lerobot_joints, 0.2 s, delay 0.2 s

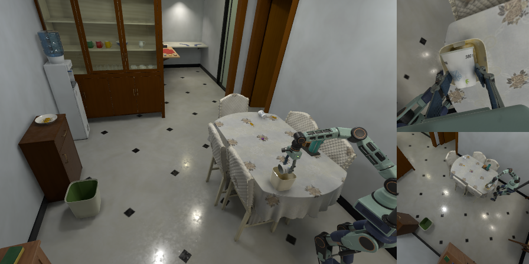R joints -5 59 61 74 -50 75 -17, 508 362 962, 0 1 -100, 99 -13 0, 64. Torso joints 366. Base. Camera -307 1501 2031, 76 -35 -55, -38 -92 6
{"j1.pos": -5.3, "j2.pos": 58.7, "j3.pos": 60.5, "j4.pos": 74.1, "j5.pos": -50.2, "j6.pos": 74.5, "j7.pos": -17.0, "grip.pos": 46, "t1.pos": 365.8, "forward.pos": 0.0, "left.pos": 0.0, "turn_left.pos": 0.0}

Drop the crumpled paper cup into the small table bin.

{"j1.pos": -5.9, "j2.pos": 61.2, "j3.pos": 58.0, "j4.pos": 75.9, "j5.pos": -51.7, "j6.pos": 70.2, "j7.pos": -15.9, "grip.pos": 46, "t1.pos": 365.8, "forward.pos": 0.0, "left.pos": 0.1, "turn_left.pos": 0.0}
